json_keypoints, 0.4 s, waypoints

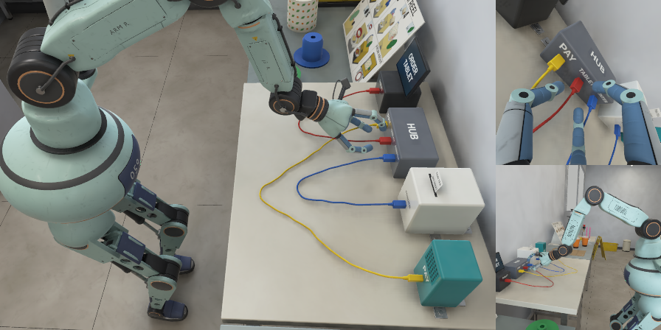R 671 86 69, 87 -5 -48, 15 -92 36, 50, tips 0 -33 147, 29 17 147, -29 17 146. Base. Camera 434 -619 812, -7 63 -78, 100 5 -5
{"arm": {"points": [566.2, 91.3, 127.4, 665.8, 118.3, 56.7, 676.4, 53.5, 81.8], "thumb": [0.0, -33.0, 146.8], "index": [28.6, 16.5, 146.6], "middle": [-28.9, 16.9, 146.5]}, "base": [0.0, 0.0, 0.000]}

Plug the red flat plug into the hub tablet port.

{"arm": {"points": [507.1, 82.7, 185.5, 606.6, 109.8, 114.6, 617.3, 44.6, 139.9], "thumb": [0.0, -33.1, 146.7], "index": [29.1, 17.0, 146.5], "middle": [-28.6, 16.9, 146.5]}, "base": [0.1, 0.0, 0.000]}
